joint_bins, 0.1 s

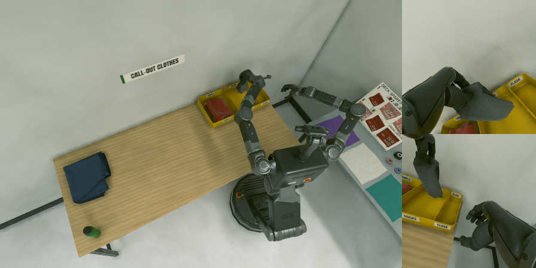R joints 118 52 -115 100 77 -37 59, 590 -189 213, 13 32 -94, 98 9 17, 44, tips 15 17 124, 21 76 125, 4 76 126, -13 76 121, -27 78 109. L joints 107 8 -103 51 56 -60 69, 756 80 259, 33 7 -94, -92 -19 -34, 1, tips 15 -44 122, 16 -61 125, 4 -58 126, -13 -53 122, -28 -54 110. Torso joints 257. Base. Camera -393 736 1736, 45 -13 -88, -22 -98 4

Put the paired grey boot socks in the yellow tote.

128 128 128 128 128 128 128 116 128 128 128 128 128 128 128 128 128 128 128 128 128 128 128 127 127 128 125 128 130 126 0 128 128 128 128 128 128 128 128 128 128 128 128 128 128 128 128 128 128 128
